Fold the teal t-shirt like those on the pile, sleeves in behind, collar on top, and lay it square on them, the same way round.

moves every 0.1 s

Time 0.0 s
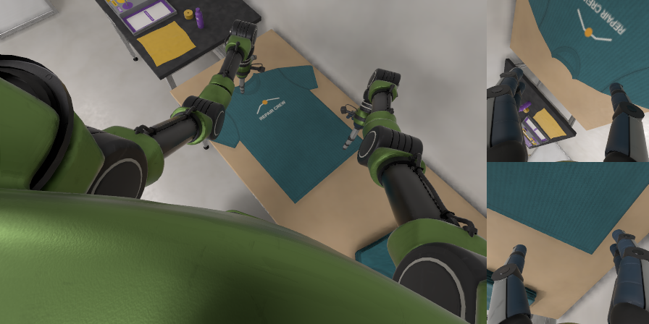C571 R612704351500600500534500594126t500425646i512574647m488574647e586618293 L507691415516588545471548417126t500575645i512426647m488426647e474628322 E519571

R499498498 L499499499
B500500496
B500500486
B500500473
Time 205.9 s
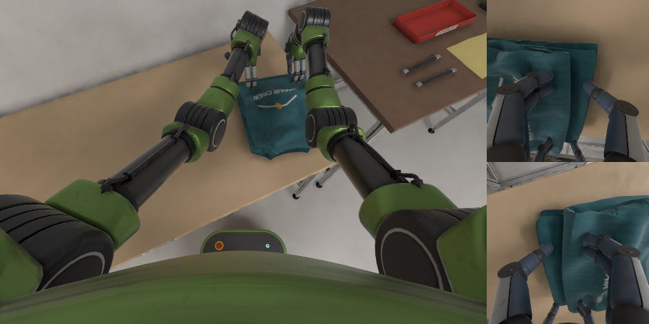C567 R552663414504599484525483405046t500468645i512531646m488531647e555615320 L508663406503599483484517597045t500532645i512470646m488469647e476610318 E500566

R499508501 L499508500
R499505500500500500500 L499506500
R499503500
hold
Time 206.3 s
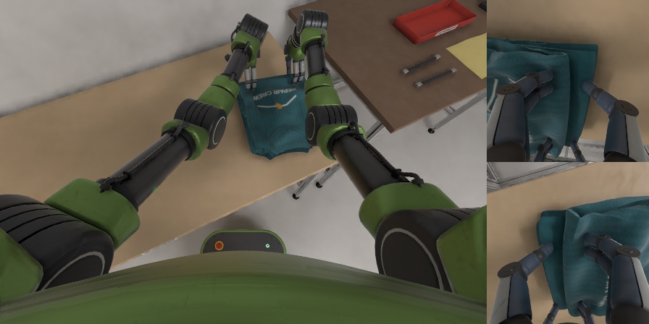C567 R552666415504599484526483405045t500469645i512531646m488531647e555614321 L507666407503598483483517597045t500532645i512469646m488469647e476608319 E500566

Lt500500501
Lm500501499
Ri500499500m500499500
hold
Rt500499501
hold
Lt500501500
hold
Rm500499500
Rt500506500i500495500m500495500 Lt500495500i500505500m500504500
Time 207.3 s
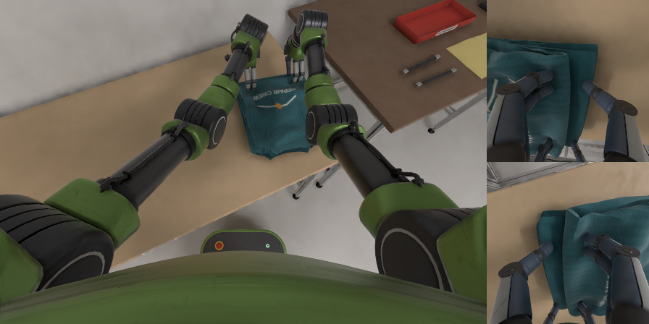C567 R552666415504599484526483405046t500468646i512531646m488531647e555613321 L507666407503599483483517597045t500531645i512469646m488470646e476608319 E500566

R500501497 L499500497
R500501496t500506499i500495500m500495500 L500500496t500495500i500505500
R500500495t500506500i500495500m500495500 L500500495t500495500i500505500m500504500
R500500495t500505500i500495500m500495500 L500500495t500495500i500505500m500504500
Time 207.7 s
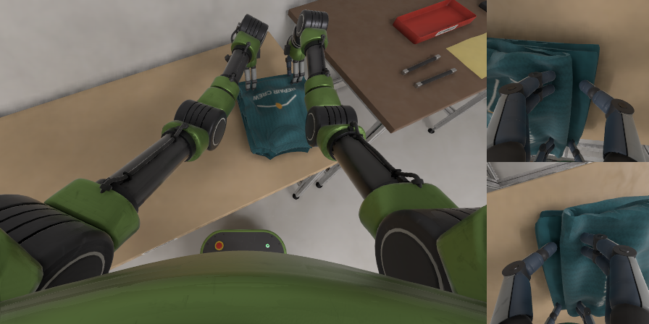C567 R552666415504599484526483405034t500475645i512526646m488526647e555614320 L508666407503598483483517597035t500526645i512474647m488473646e476609319 E500566

R500500495t500505500i500495500m500495500 L500500495t500495500i500505500m500504500
R500500495t500505500i500495500m500495500 L500500495t500495500i500505500m500504500
R501500495t500505500i500495500m500495500 L500500495t500495500i500505500m500504501
R501500495t500505500i500495500m500495500 L500500495t500495500i500505500m500504501
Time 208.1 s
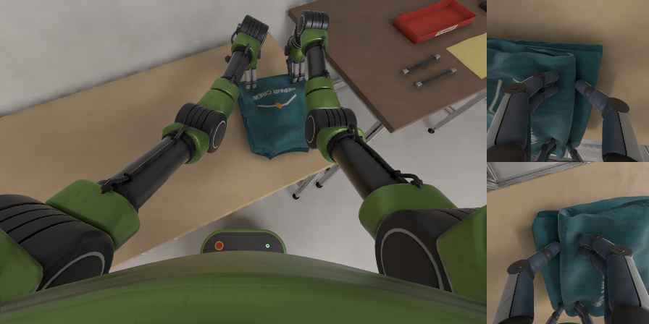C567 R552665413504599484526483405023t500481646i512521646m488522647e555616319 L508665405503598483483517597024t500519645i512478647m488478646e476611318 E500566

R500500495t500505500i500495500m500495500 L500500495t500495500i500505500m500504500
R500501495t500506500i500495500m500495500 L500500495t500495500i500505500m500505500
R500501495t500506500i500495500m500495500 L500501495t500495500i500505500m500505500
Rt500506500i500495500m500494500 L500501496t500495500i500505500m500505500
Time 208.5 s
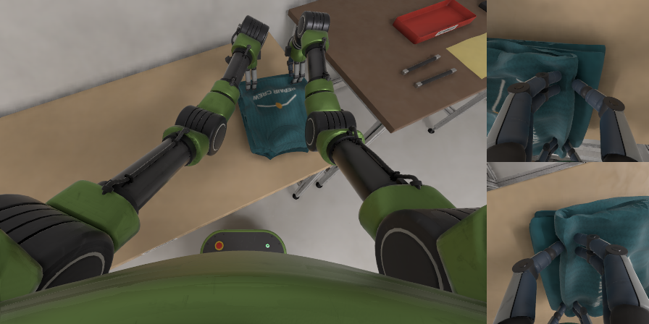C567 R552665412504599484526483405013t500487646i512517647m488517647e555617318 L508665404503599483483517597015t500514646i512483647m488482647e476612317 E500566

R500501497t500506500i500495500m500494500 Lt500494500i500506500m500506500
Rt500507499i500494500m500494500 Lt500494500i500506500m500506500
Rt500502499i500494500m500493499 Lt500498499i500507499m500507499
Ri500493499m500492499 Li500508499m500508499
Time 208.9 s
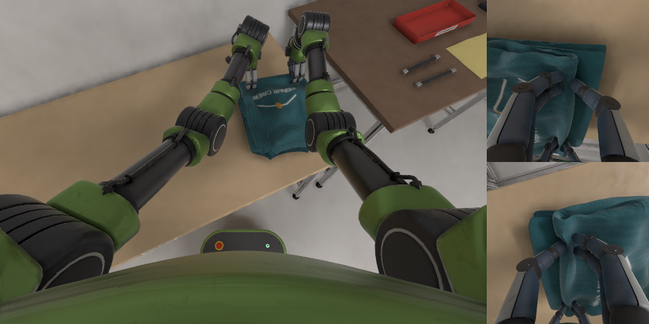C567 R552665412504599484526483405008t500489647i512514648m488514648e555617318 L508665404503599483483517597009t500512647i512486648m488485648e476612317 E500566

Rt500504499i500497499m500497499
Rt500509497i500495498m500495498 Li500507499m500507499
Rt500513495i500492497m500492497 Li500507499m500508499
Rt500515493i500490496m500489496 Li500503499m500503499
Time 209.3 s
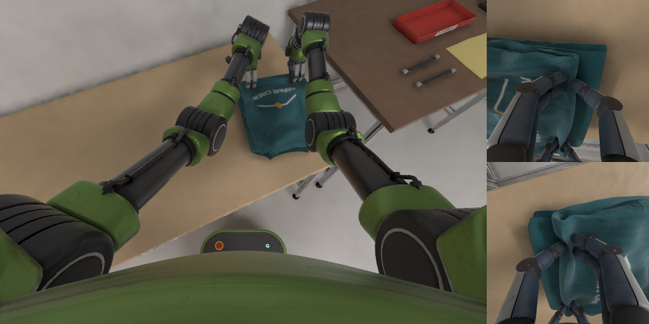C567 R552665412504599484526483405005t500491646i512512647m488513647e555617319 L508665404503598483483517597007t500513646i512490648m488488648e476612317 E500566

Lt500493497i500506497m500506497
Rm500490496 Lt500489496i500509496m500509496
Lt500487495i500510496m500511496
Li500510496m500510496
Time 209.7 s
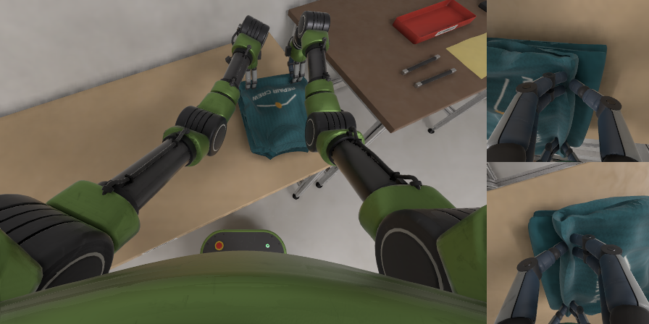C567 R552665412504599484526483405002t500493645i512511647m488513647e555617319 L508665404503598483483517597002t500509645i512491647m488490647e476612317 E500566

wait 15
R500502499 L499502498
R500501499 L499501499
R500500499 L499499499
R500498499 L499498499
R500497499 L499497499
R500496499 L499496499
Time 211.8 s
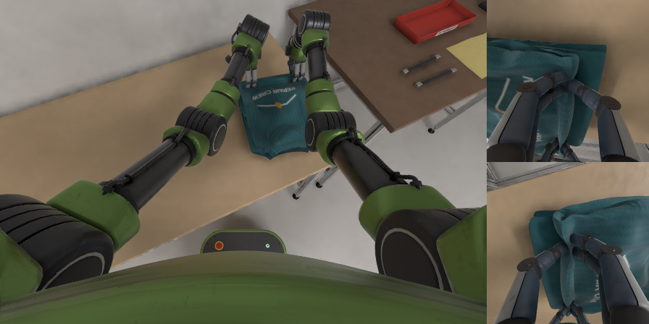C567 R552664412504599483526483405002t500493645i512511647m488512647e555617318 L508664404503598483483517597001t500509645i512491647m488491647e476612316 E500566

R499496500 L499496500
R499497501 L498496501
R498497504 L497497504
R497498506 L496498506
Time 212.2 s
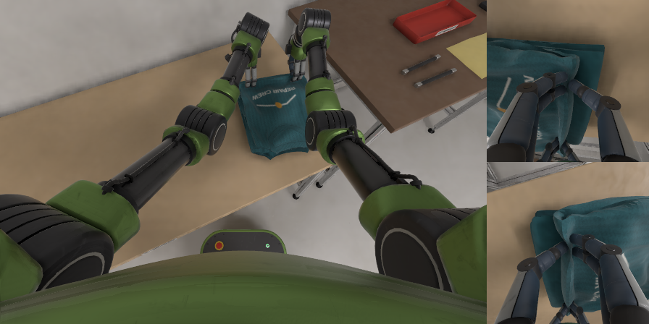C567 R552663413504599483526483405001t500493645i512511646m488512647e555616319 L508663404503598483483517597001t500509645i512492647m488491646e476612317 E500566

R496498508 L496498507
R496499509 L496499507
R496498509 L496499506
R496499508 L497500506
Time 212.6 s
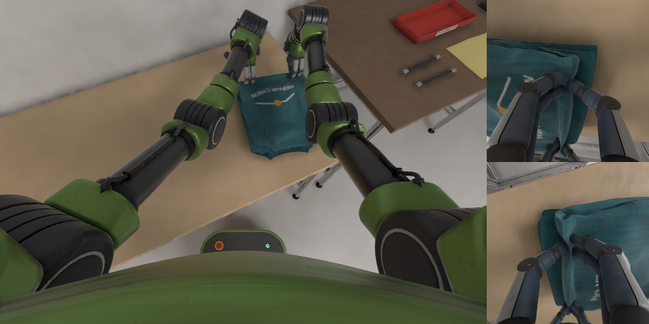C567 R551663416504598483526483405001t500493645i512511646m488512647e555612322 L507663407503598483483518597001t500509645i512492647m488491646e476608319 E500566

R496500506 L497500506
R497500505 L497500504
R497500504 L497500503
R498499503 L498500502
